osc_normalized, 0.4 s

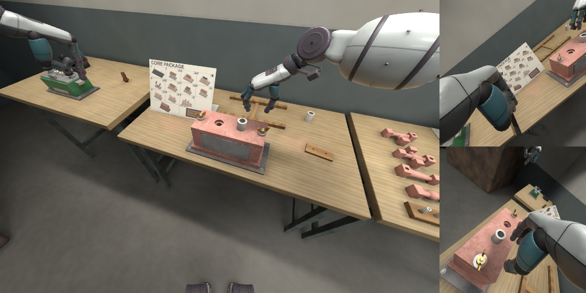R 710 -156 248, 2 1 -100, 23 97 2, 55, tips 21 20 153, 30 96 155, 6 96 155. L 701 467 385, 0 -1 -100, -87 50 -1, 0, tips 30 -54 100, 26 -60 154, 8 -55 93. Base. Head 0 51. Camera 208 0 616, 63 0 -78, 0 -100 0

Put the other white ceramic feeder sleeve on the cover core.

[0.306, -0.577, -0.207, -0.008, 0.008, -0.340, 0.06, 0.000, 0.000, 0.000, 0.000, 0.000, 0.000, 0.000, 0.000, 0.000, 0.000, 0.000, 0.000, 0.000, 0.000, 0.000, 1.00, 0.000, 0.000, 0.000, 0.000, 0.000, 0.000, 0.000, 0.000, 0.000, 0.000, 0.000, 0.000, 0.000, 0.000]
